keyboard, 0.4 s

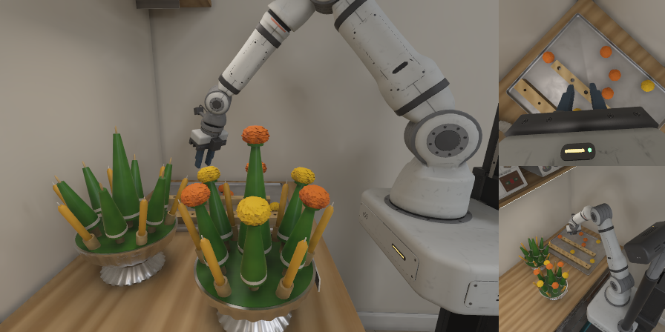R -152 209 808, -29 90 31, 69 -3 72, 30. Base. Camera 1156, 0 26 96, 100 0 0

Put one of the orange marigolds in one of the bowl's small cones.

> a12 f32 w88 i2 e14 j3
